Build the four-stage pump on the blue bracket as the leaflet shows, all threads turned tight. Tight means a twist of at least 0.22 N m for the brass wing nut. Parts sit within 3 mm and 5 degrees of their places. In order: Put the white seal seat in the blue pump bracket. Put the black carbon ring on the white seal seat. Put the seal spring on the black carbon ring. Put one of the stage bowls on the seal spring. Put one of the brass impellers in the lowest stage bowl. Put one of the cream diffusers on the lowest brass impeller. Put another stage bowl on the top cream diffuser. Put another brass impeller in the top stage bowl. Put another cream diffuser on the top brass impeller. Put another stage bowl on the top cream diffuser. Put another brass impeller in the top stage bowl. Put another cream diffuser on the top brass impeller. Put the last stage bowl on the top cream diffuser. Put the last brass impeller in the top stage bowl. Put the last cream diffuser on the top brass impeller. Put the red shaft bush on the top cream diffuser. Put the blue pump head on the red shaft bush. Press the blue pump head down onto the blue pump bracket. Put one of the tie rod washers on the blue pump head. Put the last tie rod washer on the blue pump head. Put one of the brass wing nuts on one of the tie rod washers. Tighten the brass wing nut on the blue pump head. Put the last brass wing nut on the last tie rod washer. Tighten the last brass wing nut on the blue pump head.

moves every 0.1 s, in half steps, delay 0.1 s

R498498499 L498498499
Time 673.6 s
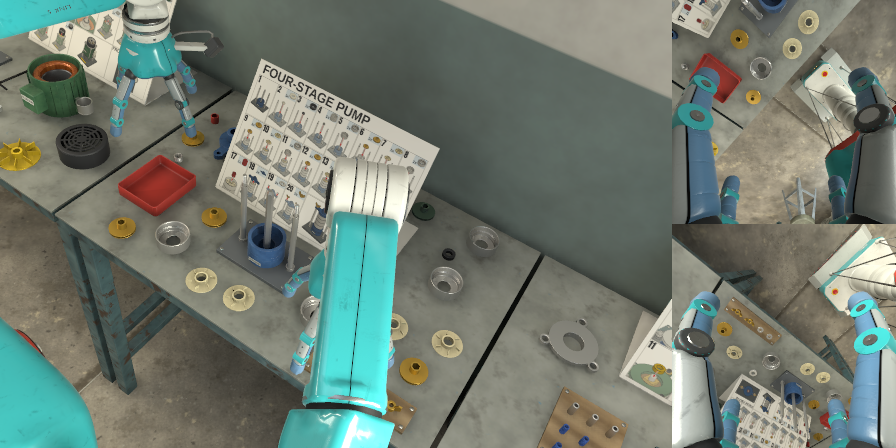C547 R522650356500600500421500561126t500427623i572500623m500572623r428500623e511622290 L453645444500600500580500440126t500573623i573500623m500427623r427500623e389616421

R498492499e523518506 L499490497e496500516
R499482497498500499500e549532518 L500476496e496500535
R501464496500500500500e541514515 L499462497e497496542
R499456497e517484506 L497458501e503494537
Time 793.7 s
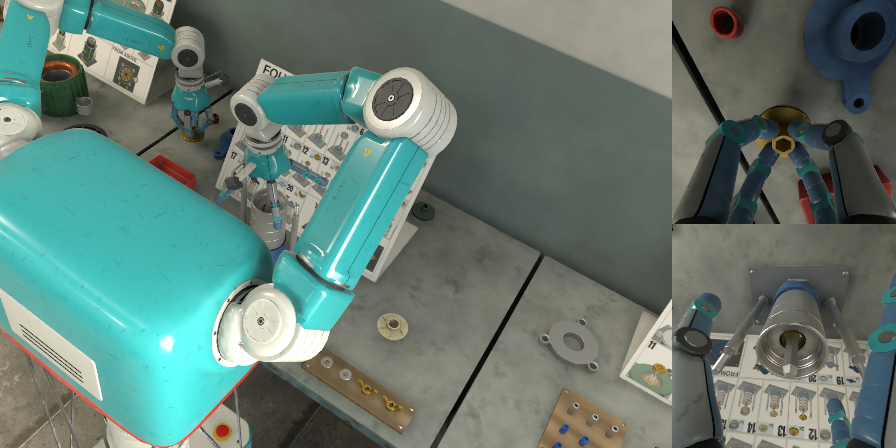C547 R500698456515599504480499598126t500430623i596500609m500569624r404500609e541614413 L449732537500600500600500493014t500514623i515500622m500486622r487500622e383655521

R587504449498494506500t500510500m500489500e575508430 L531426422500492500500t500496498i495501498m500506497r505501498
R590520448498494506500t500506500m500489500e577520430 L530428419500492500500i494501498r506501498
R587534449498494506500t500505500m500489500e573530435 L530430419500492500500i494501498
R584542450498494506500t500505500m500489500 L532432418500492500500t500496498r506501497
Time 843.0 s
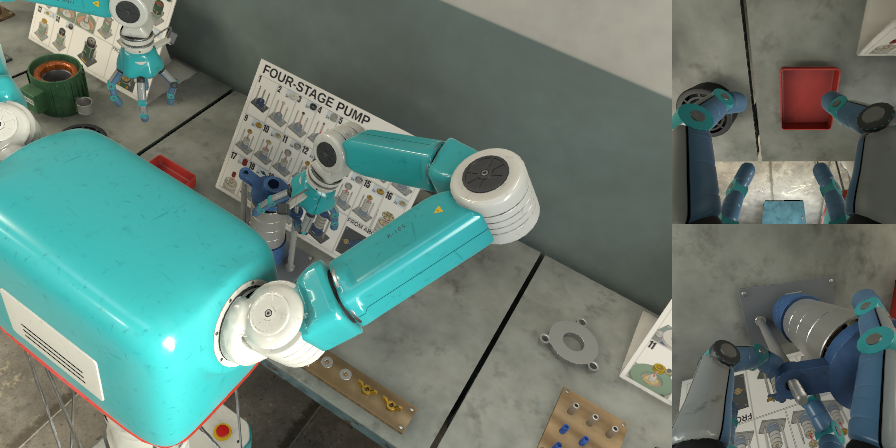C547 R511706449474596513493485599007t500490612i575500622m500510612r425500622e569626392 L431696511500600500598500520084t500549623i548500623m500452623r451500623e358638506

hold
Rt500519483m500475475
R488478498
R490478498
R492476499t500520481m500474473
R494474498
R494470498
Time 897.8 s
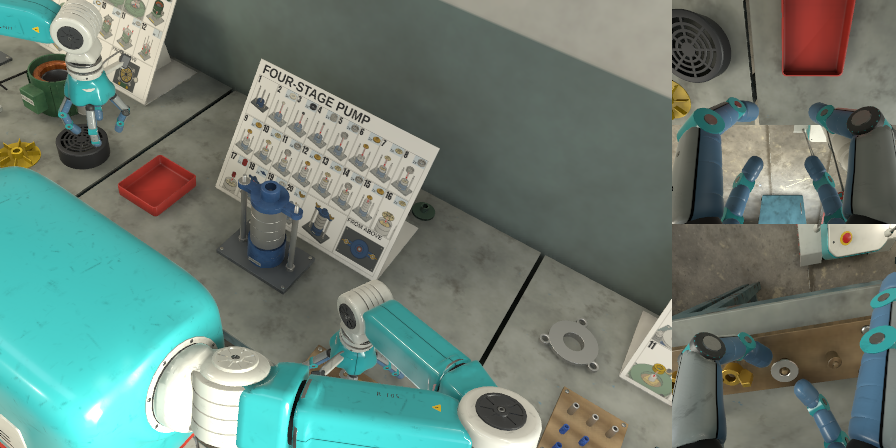C547 R538742390500600500497500600029t500479611i592500612m500521611r404500608e569664329 L414696488500600500598500521059t500536623i537500624m500463623r464500623e341639483

Rt500504500m500496500
Rt500503500m500496500
Rt500504500m500496500
Rt500499500m500499500
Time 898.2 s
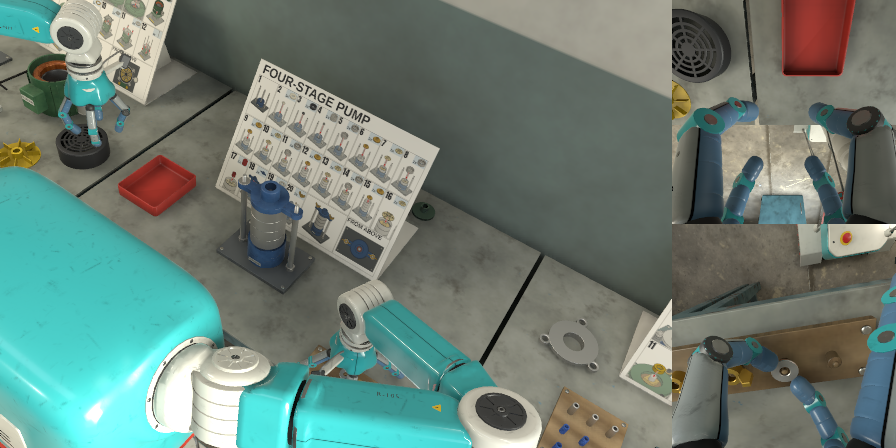C547 R538742390500600500497500600019t500485611i596500609m500517611r404500608e569664329 L414696488500600500598500521059t500536623i537500624m500463623r464500623e341639483

Rt500501499i499500500m500497498r501500501
Rt500502498i497500503m500495497r505500504
Rt500503498i495500504
Ri495500504r505500504
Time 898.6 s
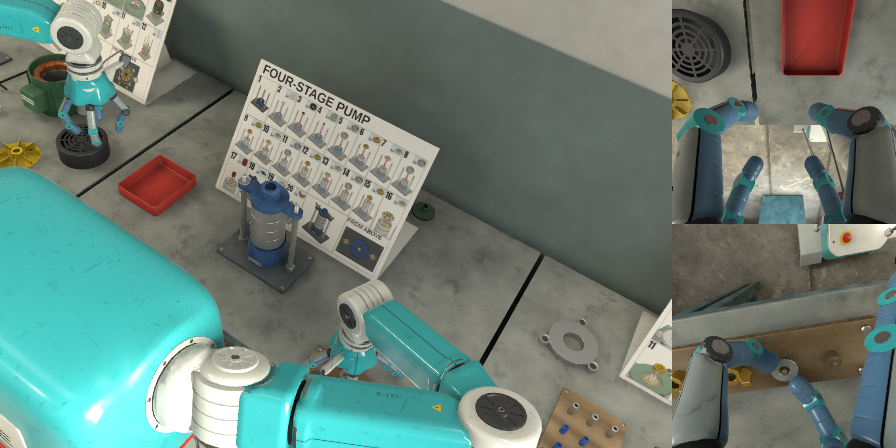C547 R538742390500600500497500600017t500485611i594500611m500515610r405500609e569664329 L414696488500600500598500521059t500536623i537500624m500463623r464500623e341639483

Ri496500503r505500504
Ri495500504r505500504
R497494501r506500504
R494470511r506500504
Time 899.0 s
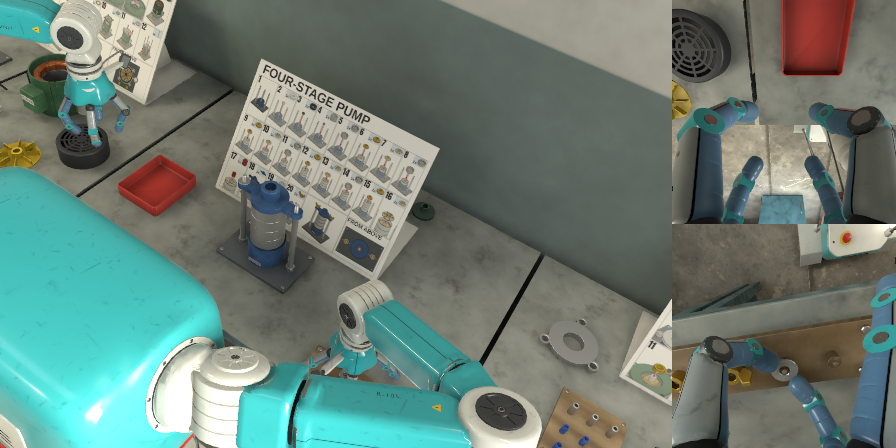C547 R538742390500600500497500600017t500485610i588500615m500515610r412500615e569664330 L413696488500600500598500521059t500536623i537500624m500463623r464500623e341639483

R488444526501498498500i499500500r505500503e501476522
R480430548501496498500r505500503
R473426569500494500500
R469428578499492502500
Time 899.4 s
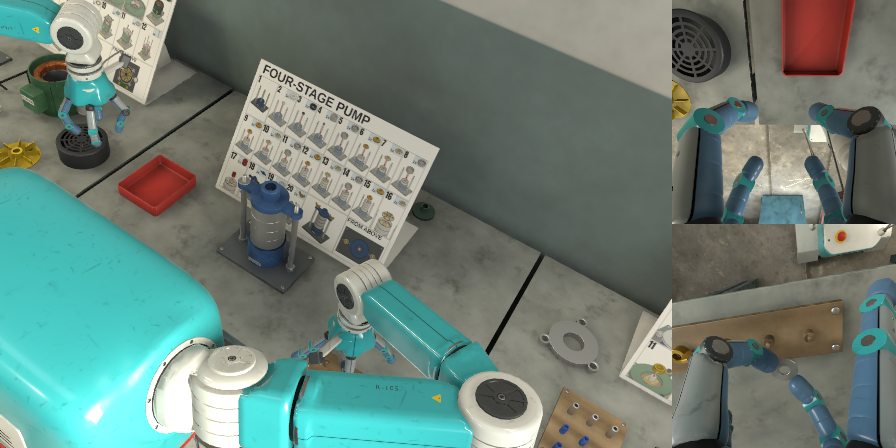C547 R536732396501600500496500600017t500485611i584500618m500515610r417500618e570660334 L413696488500600500598500521059t500536623i537500624m500463623r464500623e341639483

R468430580500492500500
R467430579500494500500
R466430581500494500500
R466430581500492500500
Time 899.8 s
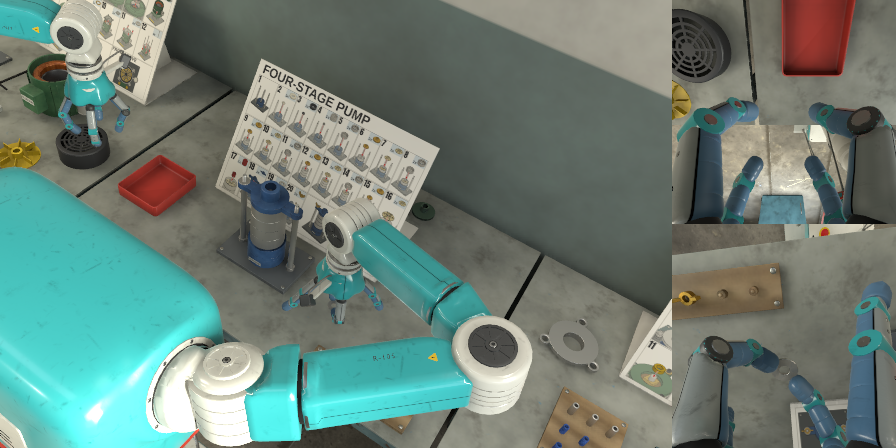C547 R529718413500600500491500600017t500485611i582500619m500515610r419500620e569657353 L414696488500600500598500521059t500536623i537500624m500463623r464500623e341639483

R464432581500492500500
R464434581500492500500
R462436580503492499500e460470581
R459448577503494499500e458474574
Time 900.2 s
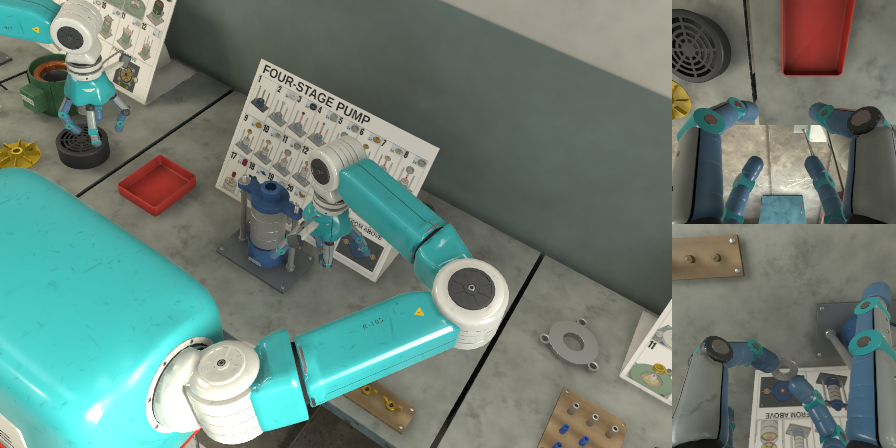C547 R522703431500600499485501599017t500485611i582500619m500515610r419500620e563653372 L414696488500600500598500521059t500536623i537500624m500463623r464500623e341639483

R457462571502494501500e455480571
R460480556500496500500e462492556
R468492541
R482498521
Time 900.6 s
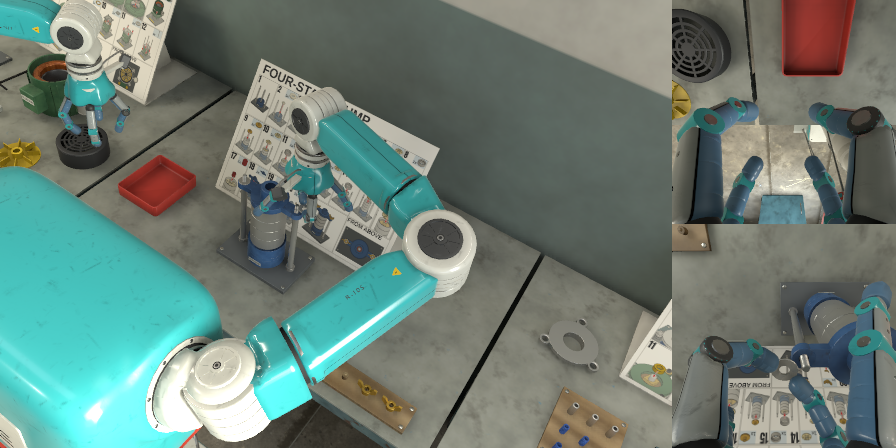C547 R513695446500600500481500598017t500485611i582500619m500515610r419500620e554648387 L413696488500600500598500521059t500536623i537500624m500463623r464500623e341639483

R493498506502498501500
hold
hold
R501502498
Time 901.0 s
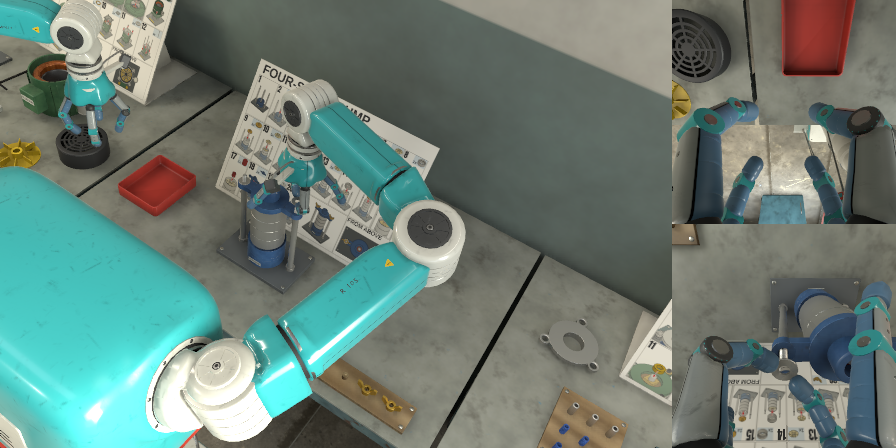C547 R511695449500600500480500598017t500485611i582500619m500515610r419500620e552649390 L414696488500600500598500521059t500536623i537500624m500463623r464500623e341639483

R501508498
R501510498
R499510497
R499510497
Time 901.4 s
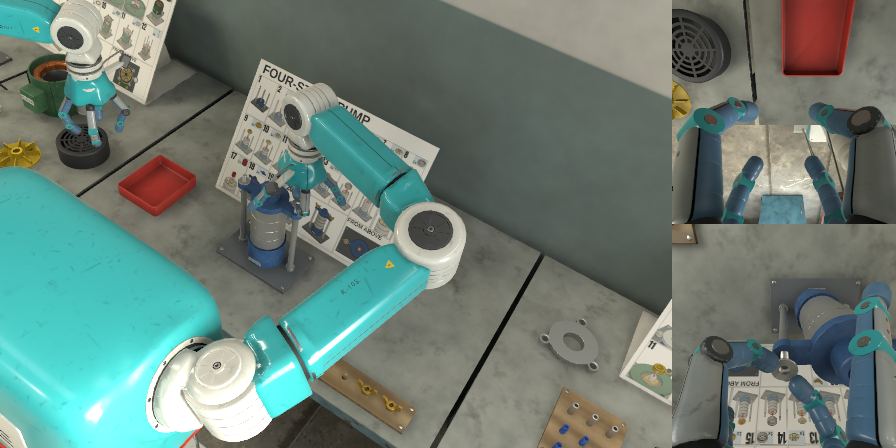C547 R511697449500600500480500598017t500485611i582500619m500515610r419500620e552650389 L414696488500600500598500521059t500536623i537500624m500463623r464500623e341639483

R499512497
R498512499
R498510499
hold
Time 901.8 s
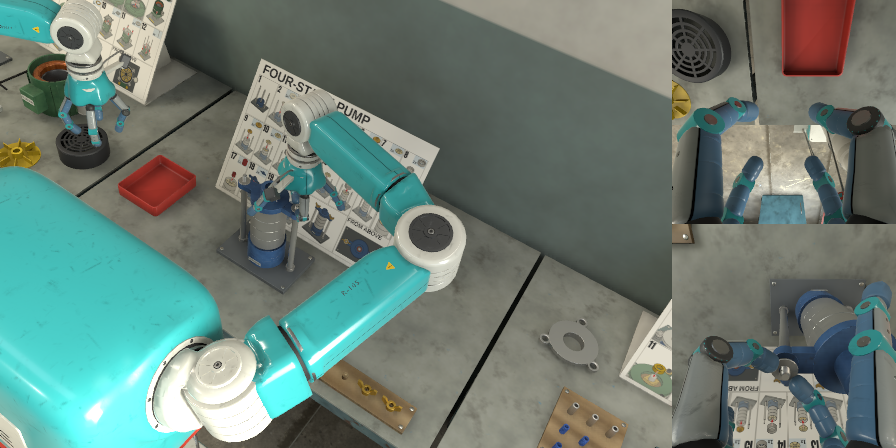C547 R511700449500600500480500598017t500485611i582500619m500515610r419500620e553651390 L414696488500600500598500521059t500536623i537500624m500463623r464500623e341639483

hold
hold
R501498498t500502499i502500499m500498499
R501500498t500500501i501500500m500499500
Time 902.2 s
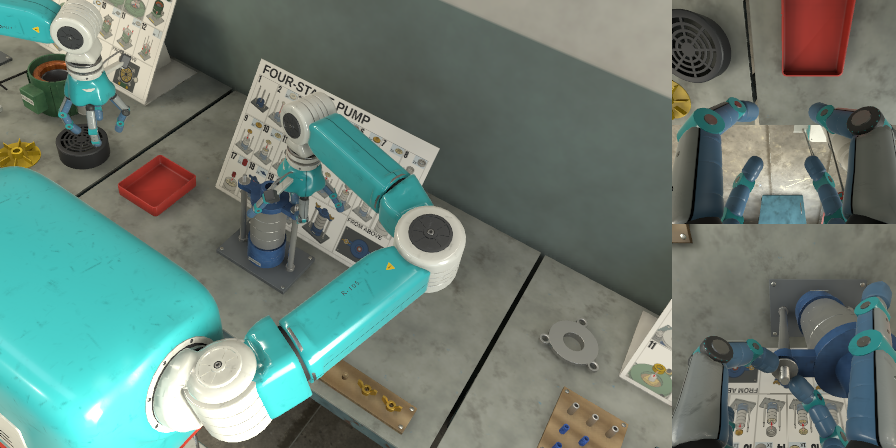C547 R511701449500600500480500598017t500485611i582500619m500515610r419500620e553652390 L414696488500600500598500521059t500536623i537500624m500463623r464500623e341639483

Rt500498500m500502500
Rt500497500m500503500
Rt500496500i502500499r498500499
Ri507500495m500503500r492500495
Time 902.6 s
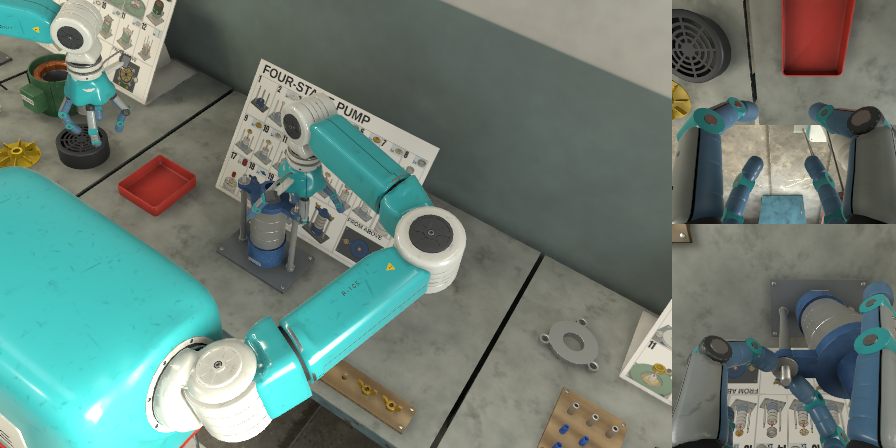C547 R511701449500600500480500598021t500483611i583500619m500517611r419500620e553652390 L414696488500600500598500521059t500536623i537500624m500463623r464500623e341639483

Ri508500494r490500493
Rt500493505i503500497m500507505r495500496
Rt500480512i496500502m500523513r504500502
Rt500461514i489500506m500537514r512500507
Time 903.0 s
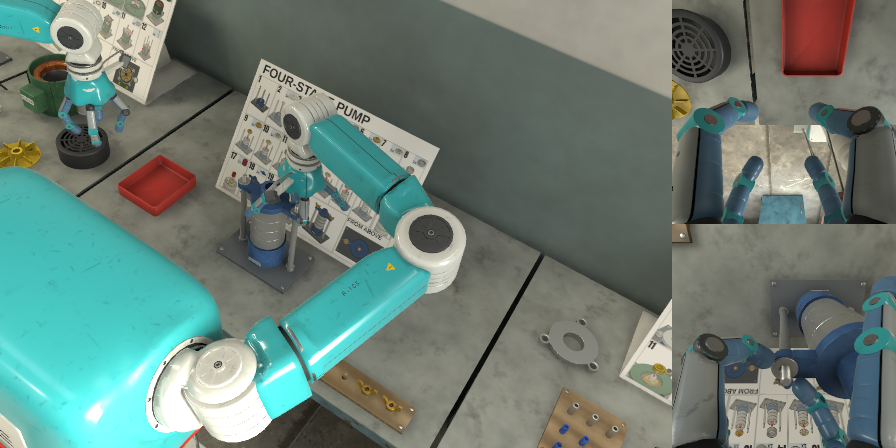C547 R511701449500600500480500598030t500477614i586500617m500521612r412500615e553652390 L414696488500600500598500521059t500536623i537500624m500463623r464500623e341639483

Rt500456507i488500506m500547511r514500508
Rt500468500i492500503m500533502r511500506
Rt500483497i498500500m500521497
Ri502500498
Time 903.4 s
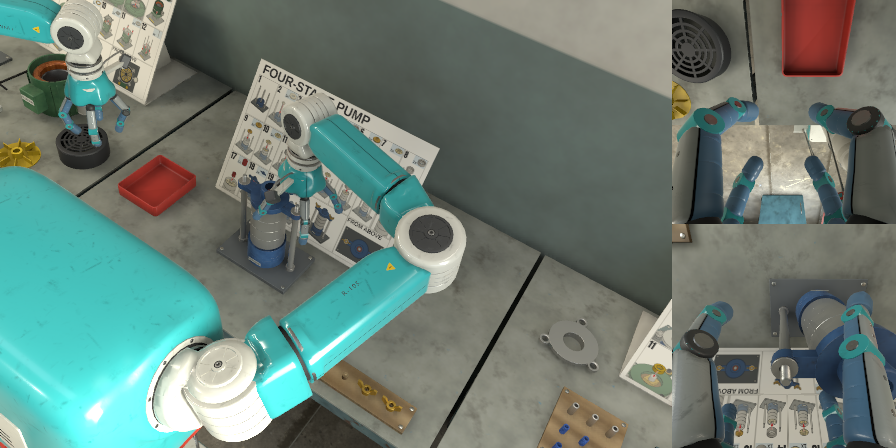C547 R511701449500600500480500598116t500434625i571500625m500563626r424500622e553652390 L414696488500600500598500521059t500536623i537500624m500463623r464500623e341639483

Ri503500497
R501494498t500504499i500500497m500497499r505500500
R509476488t500512500i491500498m500488500r512500500
R522462476t500512500i492500498r511500500
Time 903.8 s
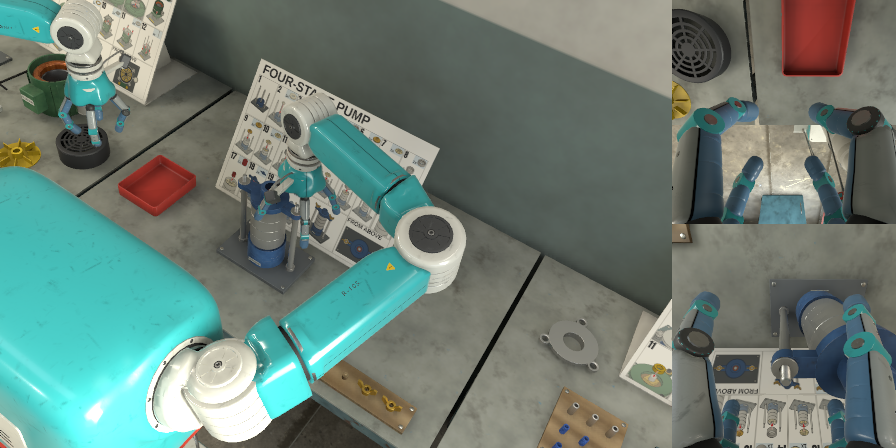C547 R512701449500600500480500598126t500429623i569500625m500571624r428500623e553652390 L414696488500600500598500521059t500536623i537500624m500463623r464500623e341639483

R544480456t500510500i491500499m500490500r511500500
R561510439t500507500i491500499m500490500r511500500
R563530427t500505500i490500500m500489500r511500500e545510418
R557536421t500505500i489500500m500490500r511500500
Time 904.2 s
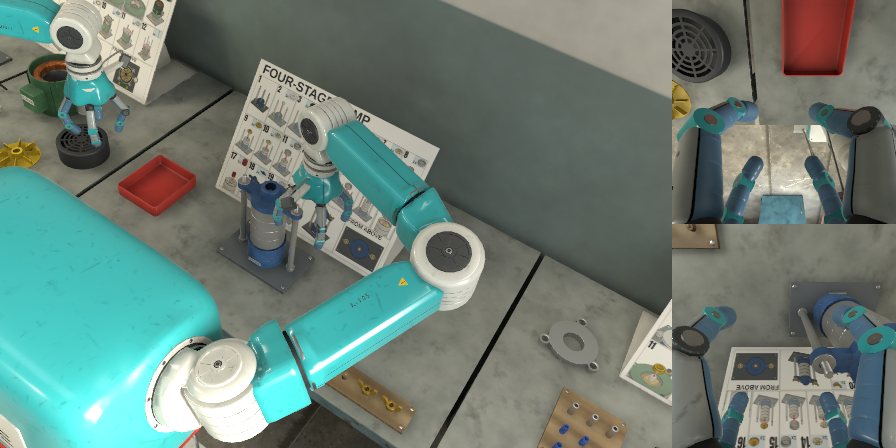C547 R522699438500600501480499598098t500444624i556500623m500556624r445500624e562651375 L414696488500600500598500521059t500536623i537500624m500463623r464500623e341639483

R546538417t500505500i489500500m500490500r511500500
R540540415t500507500i489500500m500489500r511500500
R538540414t500508500i488500500m500489500r511500500
R537540416t500508500i488500500m500488500r512500500
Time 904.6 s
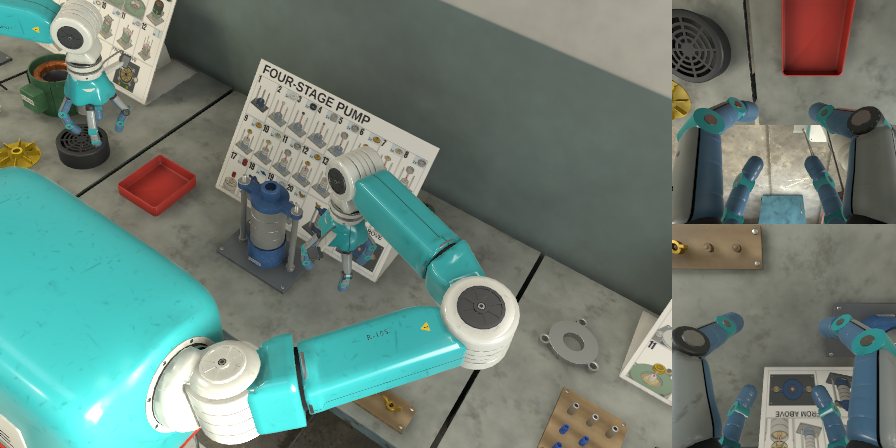C547 R532708421500600500480500598079t500451624i543500623m500543624r458500624e568655355 L414696488500600500598500521059t500536623i537500624m500463623r464500623e341639483

R536540413t500508500i488500500m500488500r513500500
R536540413t500511500i487500500m500487500r513500500
R536540413t500512499i487500499m500487499r512500499
R535540415t500513499i494500499m500493499r507500499
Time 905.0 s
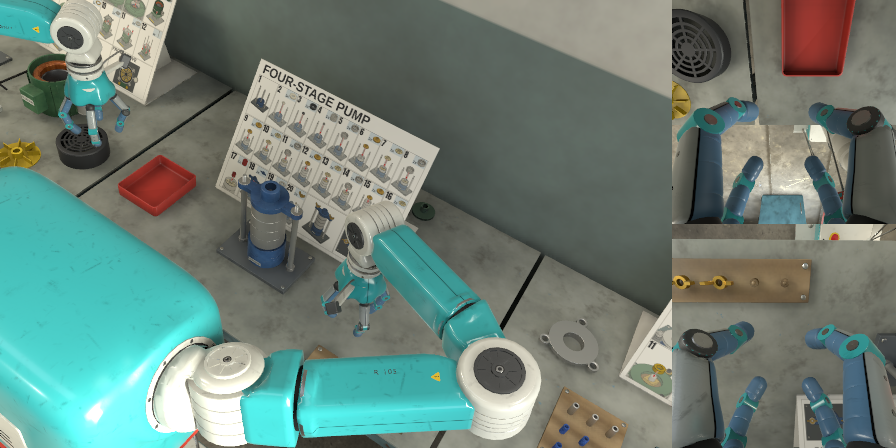C547 R539716404500600500480500598058t500460624i531500624m500531624r470500624e569656339 L414696488500600500598500521059t500536623i537500624m500463623r464500623e341639483

R531538422t500513500i495500500m500494500r505500500
R527536431t500501500i497500499m500497499r503500499
R521534450t500503499i490500497m500490497r509500497
R514530467t500503500i499500500m500499500r501500500
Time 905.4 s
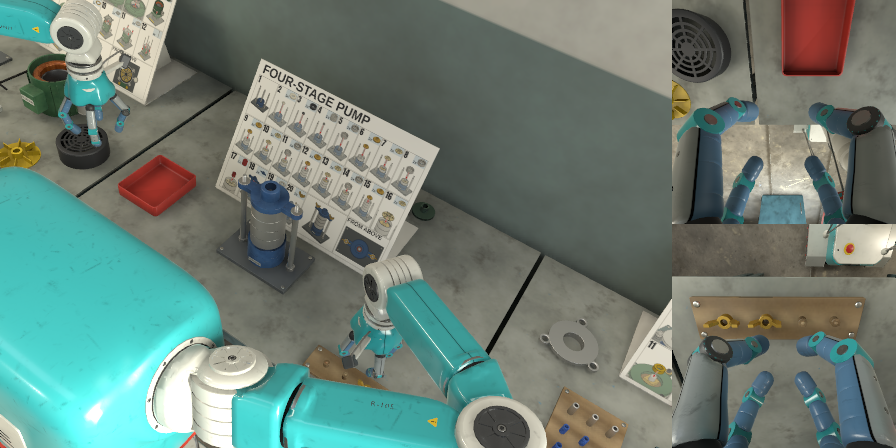C547 R546726386500600500480500598036t500473623i522500623m500522623r478500623e565655318 L414696488500600500598500521059t500536623i537500624m500463623r464500623e341639483

R506518483t500506499i497500499m500496499r504500499
Rt500501501i503500502m500503502r496500502
Rt500501500i499500500m500499500r501500500
Rt500501501i502500501m500503501r497500501
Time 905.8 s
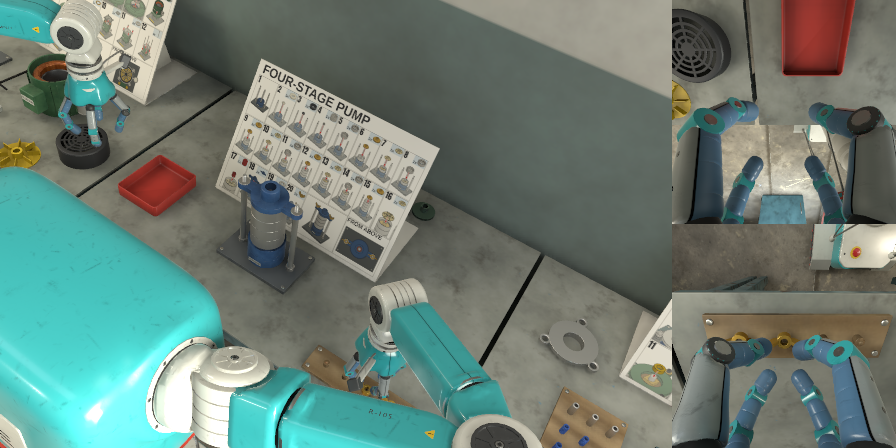C547 R547730383500600500480500598030t500476623i520500623m500519623r480500623e564655316 L413696488500600500598500521059t500536623i537500624m500463623r464500623e341639483

R500500500t500502500
R500520500
R500540500
R500544500
R500536500t500504500i496500500m500496500r504500500
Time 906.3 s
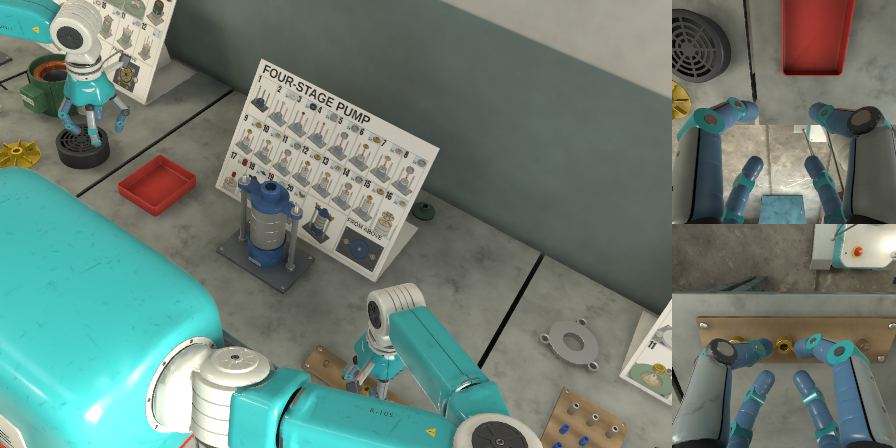C547 R548734384500600500480500598030t500478623i521500623m500521623r479500623e565657318 L413696488501600500598499521059t500536623i537500624m500463623r464500623e341639483

R498524499t500509500i492500500m500491500r509500500
R498514499t500504499i494500498m500494498r506500498
R501506498t500502500i498500500m500497500r503500500
R501502498t500505500i496500500m500495500r505500500
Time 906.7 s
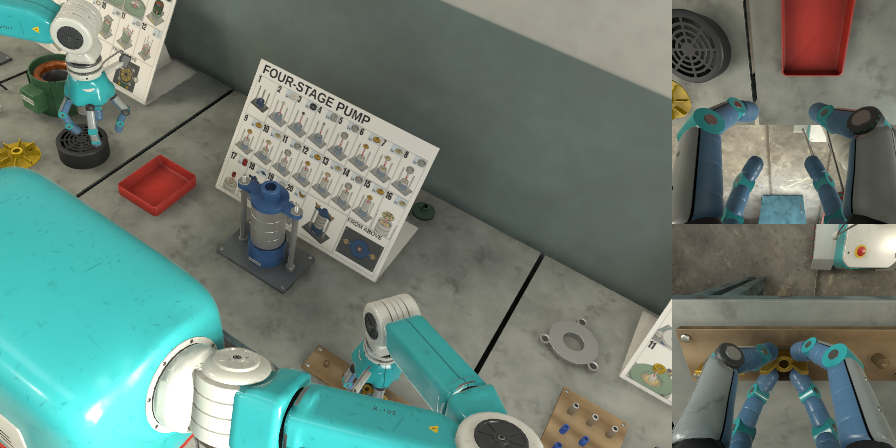C547 R548740384500600500480500598018t500485623i516500623m500515623r485500623e566660319 L414696488500600500598500521059t500536623i537500624m500463623r464500623e341639483

Rt500504501i497500501m500497501r503500501
Rt500504500i496500500m500496500r504500500
Rt500502498i496500497m500495497r504500497
Rt500506496i491500495m500490494r509500495
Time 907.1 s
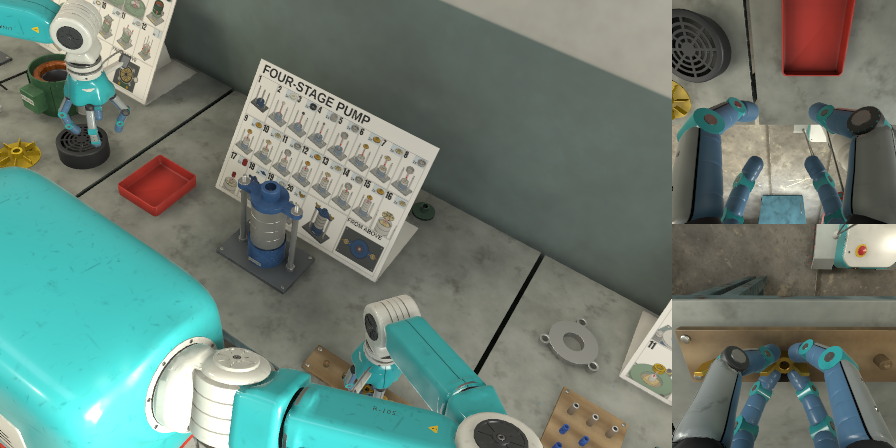C547 R548741384500600500480500598014t500486624i514500624m500514624r487500624e566660319 L413696488501600500598499521059t500536623i537500624m500463623r464500623e341639483

R498496499t500509494i487500492m500486492r513500492
R497470503i488500493m500488493r512500493
R492442510t500508496i488500494e495474502
R477426528r511500494
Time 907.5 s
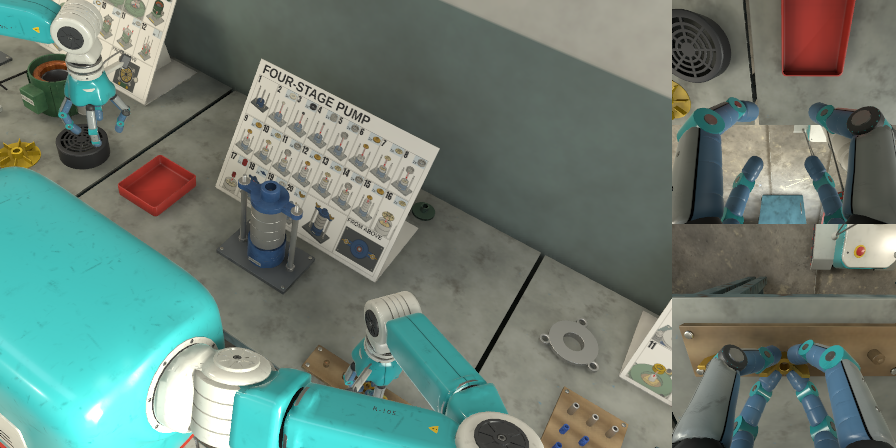C547 R547737384500600500480500598012t500487622i513500622m500513622r488500622e566659319 L414696488500600500598500521059t500536623i537500624m500463623r464500623e341639483

R462424546
R450432560
R445438567
R443442568
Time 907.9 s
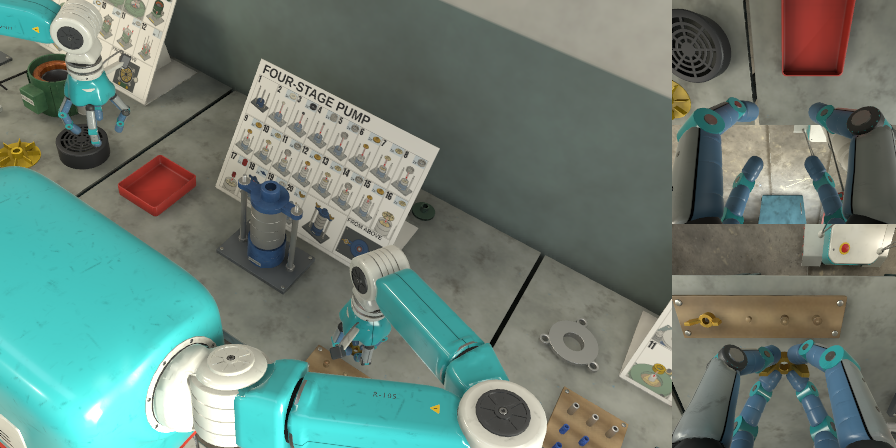C547 R537721397500600500480500598012t500487623i514500622m500512622r488500622e569656332 L414696488500600500598500521059t500536623i537500624m500463623r464500623e341639483

R443442568
R443442568
R443442568e487478600
R443444568
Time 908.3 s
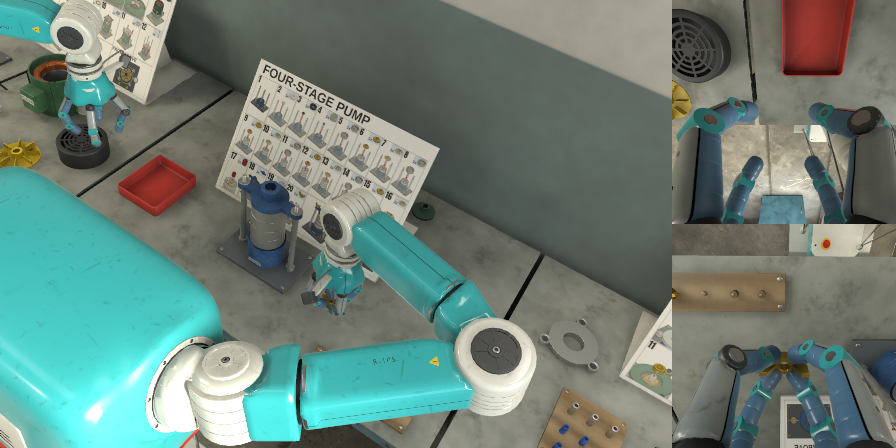C547 R527710410500600500480500598012t500487623i514500622m500512622r488500622e569655348 L414696488500600500598500521059t500536623i537500624m500463623r464500623e341639483

R442444570
R442444570
R442446570
R441448572
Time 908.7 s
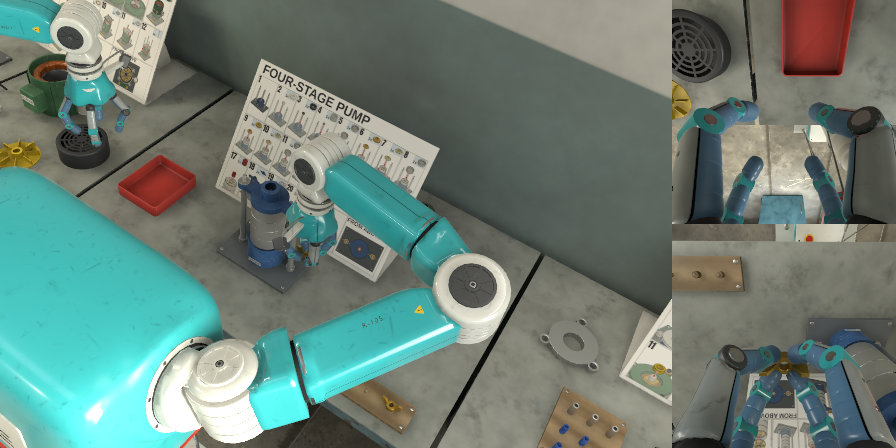C547 R515699425500600500480500598012t500487623i514500622m500512622r488500622e564650369 L414696488500600500598500521059t500536623i537500624m500463623r464500623e341639483

R441448572
R441450572
R441456574
R441476579
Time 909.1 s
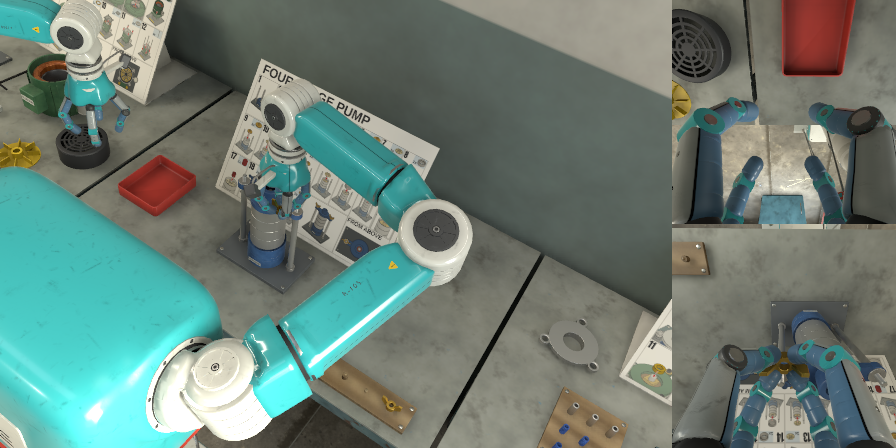C547 R501687443500600500480500598012t500487623i513500622m500512622r488500622e549644391 L414696488500600500598500521059t500536623i537500624m500463623r464500623e341639483

R442498581e430494570
R448514577i488499494m501489495r510499495
R454518568
R464520553
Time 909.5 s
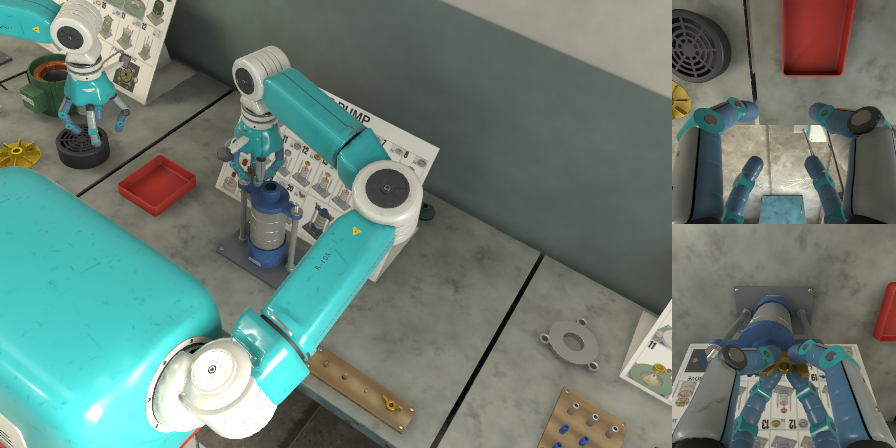C547 R491689458500600500480500598012t500487623i513500622m500513622r488500622e538644402 L413696488500600500598500521059t500536623i537500624m500463623r464500623e341639483

R474518537
R487510519
hold
hold
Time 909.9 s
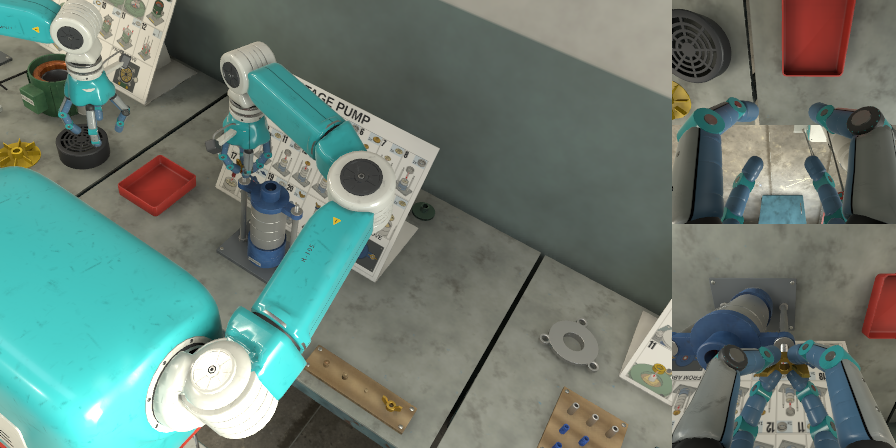C547 R486692465500600500480500598012t500487623i513500622m500513623r488500622e530646408 L414696488500600500598500521059t500536623i537500624m500463623r464500623e341639483

hold
R498500499
R497506501
R500508500
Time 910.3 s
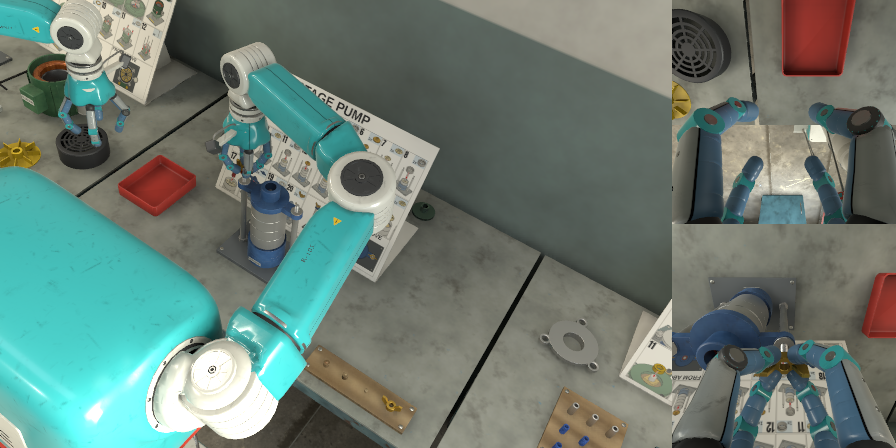C547 R486693465500600500480500598012t500487623i513500622m500513623r488500622e530647408 L414696488500600500598500521059t500536623i537500624m500463623r464500623e341639483

R501510498
R499512497
R498514499
R498508499i488499494m501488494r510499495
